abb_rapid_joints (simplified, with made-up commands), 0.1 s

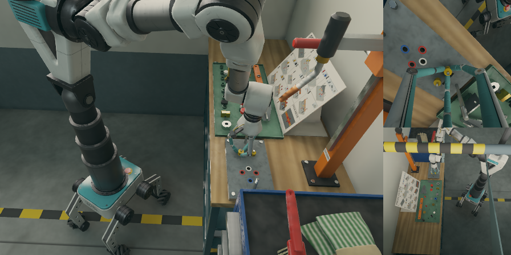R joints 14 115 -72 122 86 -27 -25, 211 -605 816, 5 4 -100, 78 63 6, 16, tips 0 -13 198, 14 8 199, -13 8 199. Torso joints 399. Base. Camera -412 -741 1583, 60 35 -72, 52 -86 2
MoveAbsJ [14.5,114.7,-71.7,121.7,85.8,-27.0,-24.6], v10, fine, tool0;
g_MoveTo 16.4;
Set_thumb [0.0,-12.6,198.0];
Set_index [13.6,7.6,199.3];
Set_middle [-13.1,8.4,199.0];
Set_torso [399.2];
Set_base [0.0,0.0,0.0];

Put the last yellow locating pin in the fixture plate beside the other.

MoveAbsJ [14.1,113.9,-72.2,121.3,84.3,-26.4,-23.6], v50, fine, tool0;
g_MoveTo 1.4;
Set_thumb [0.0,-7.0,196.2];
Set_index [-5.3,1.5,192.3];
Set_middle [4.0,3.4,193.0];
Set_base [0.0,-0.1,0.0];
